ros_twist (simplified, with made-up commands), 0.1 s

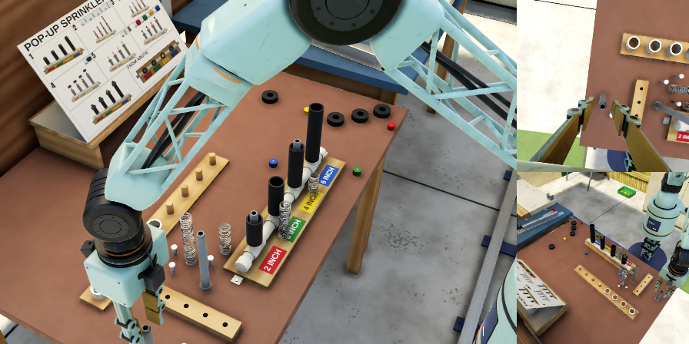R 726 400 121, 0 0 -100, 0 -100 0, 45. Camera 251 834 1109, 34 -64 -69, -88 -47 0

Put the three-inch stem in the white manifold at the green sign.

twist: {linear: {x: -0.001, y: 0.001, z: 0.000}, angular: {x: 0.00, y: 0.00, z: 0.00}}
gripper: {position: 0.016}
